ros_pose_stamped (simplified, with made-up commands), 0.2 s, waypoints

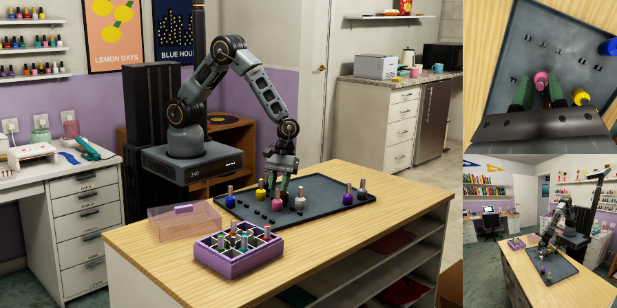R 522 30 84, 17 -39 -90, -92 -39 0, 29. Base. Camera 1461 -971 622, -72 62 -30, 65 76 0
pose: {position: {x: 0.5216, y: 0.0303, z: 0.0843}, orientation: {x: 0.815, y: -0.537, z: 0.183, w: 0.119}}
gripper: {position: 0.0290}
base: {forward: 0.0000, left: 0.0000, turn_left: 0.000}

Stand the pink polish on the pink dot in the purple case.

pose: {position: {x: 0.5214, y: 0.0303, z: 0.0785}, orientation: {x: 0.815, y: -0.537, z: 0.184, w: 0.120}}
base: {forward: 0.0001, left: 0.0000, turn_left: 0.000}
